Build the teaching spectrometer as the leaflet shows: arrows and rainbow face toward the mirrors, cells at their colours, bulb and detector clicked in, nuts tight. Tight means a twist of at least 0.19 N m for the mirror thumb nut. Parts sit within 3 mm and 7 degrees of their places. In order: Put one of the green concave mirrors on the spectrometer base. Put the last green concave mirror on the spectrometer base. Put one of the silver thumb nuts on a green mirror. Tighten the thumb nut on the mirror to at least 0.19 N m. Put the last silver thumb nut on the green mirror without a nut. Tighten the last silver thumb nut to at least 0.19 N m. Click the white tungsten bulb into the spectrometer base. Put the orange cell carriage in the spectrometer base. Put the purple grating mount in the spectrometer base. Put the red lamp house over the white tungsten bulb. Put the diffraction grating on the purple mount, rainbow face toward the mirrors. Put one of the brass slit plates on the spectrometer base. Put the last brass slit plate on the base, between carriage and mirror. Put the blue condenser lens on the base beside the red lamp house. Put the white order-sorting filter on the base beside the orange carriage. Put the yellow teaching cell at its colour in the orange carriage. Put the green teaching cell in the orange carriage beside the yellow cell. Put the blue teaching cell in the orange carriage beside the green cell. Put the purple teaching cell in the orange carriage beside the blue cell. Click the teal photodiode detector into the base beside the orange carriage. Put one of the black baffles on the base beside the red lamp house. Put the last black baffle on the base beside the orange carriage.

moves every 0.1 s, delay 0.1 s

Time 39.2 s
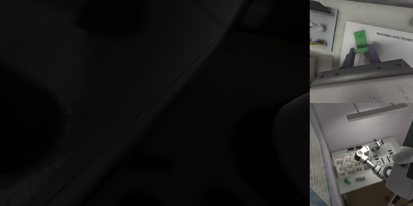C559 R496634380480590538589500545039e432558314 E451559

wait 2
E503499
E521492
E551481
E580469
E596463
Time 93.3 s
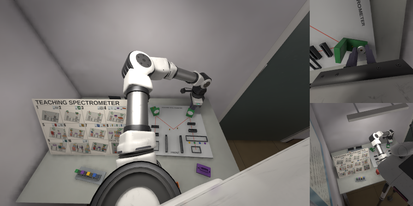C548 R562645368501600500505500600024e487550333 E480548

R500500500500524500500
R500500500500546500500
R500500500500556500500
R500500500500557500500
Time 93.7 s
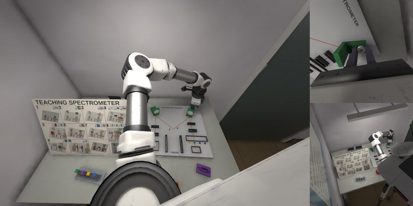C548 R562645368500600500549500587023e485554333 E480548

R500500500500557500500
R500500500500558500500
R500500500500558500500
R500500500500558500500
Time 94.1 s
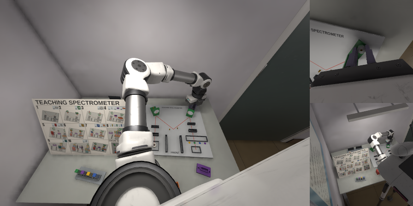C548 R562645368500600500598500519023e483558334 E480548

R500500500500557500500
R500500500500557500500
R500500500500558500500
R500500500500558500500
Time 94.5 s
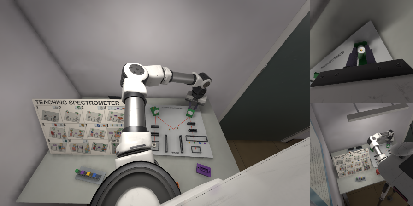C548 R562645368500600500578500438023e482562335 E480548

R500500500500558500500
R500500500500557499500
R500500500500557499500
R501500500500558500500
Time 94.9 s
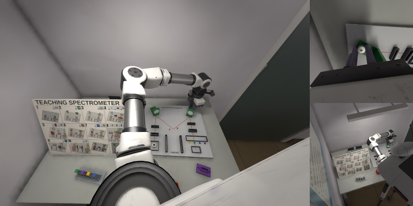C548 R562645368501600500504500400023e480566335 E480548

R501500500500558500500
R501500500500558500500
R500500500500558500500
R500500500500557500500
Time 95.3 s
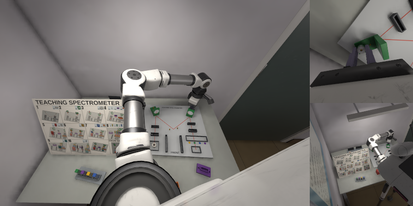C548 R562645368500600500426500433023e480569335 E480548

R500500500500557500500
R501500500500558500500
R501500500500558499500
R501500500500558499500
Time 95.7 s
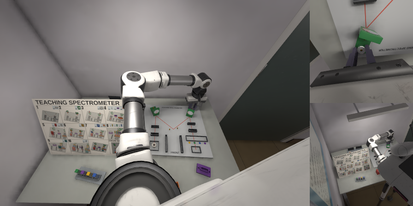C548 R562645368500600500401500512023e480571336 E480548

R500500500500558500500
R500500500500554500500
R500500500500534500500
hold
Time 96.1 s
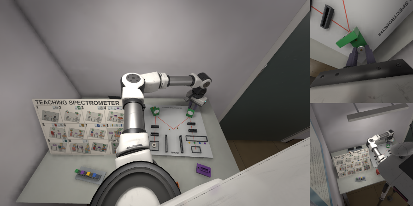C548 R562645368500600500439500579024e479572336 E480548

R500500500500497500500
hold
hold
hold
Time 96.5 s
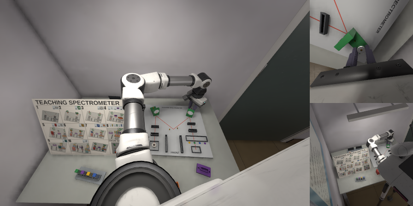C548 R562645368500600500439500579023e479572336 E480548

hold
R500500500500500500510
R500500500500500500508
hold
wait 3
